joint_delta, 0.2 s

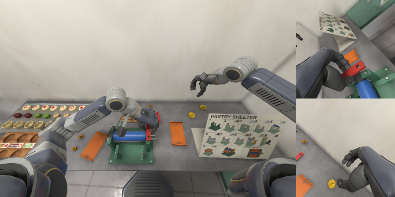R joints 68 92 -79 104 78 -67 28, 512 -270 1140, -1 0 -100, 98 18 0, 41, tips 15 19 125, 24 74 126, 6 75 126, -10 40 66, -21 39 59. L joints 34 60 -74 118 77 -81 -15, 324 -5 1065, 0 0 -100, 1 100 0, 16, tips 17 -29 124, 24 -61 125, 7 -60 125, -10 -43 56, -22 -42 51. Torso joints 669. Base. Head 0 48. Camera 112 -2 1528, 67 0 -75, 0 -100 0

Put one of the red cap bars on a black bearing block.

R500500500500500500500501t500500500r500500500l500500500 L514473471488474516467486t501473490i497513495m499514493r500501500l501501501 B500500500
